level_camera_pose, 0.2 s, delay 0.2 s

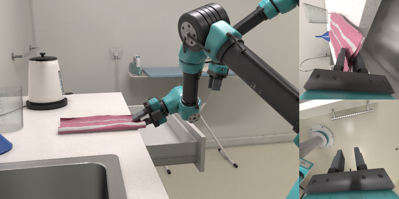R 293 290 1324, -13 99 -2, -20 -1 98, 30. L -46 372 1079, -89 42 -18, 41 91 8, 23. Camera 1289, 0 26 97, 100 0 0
R573572581487599498480499598030 L489593520411542482541591508023

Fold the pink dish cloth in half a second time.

L490592520411542482541591508000
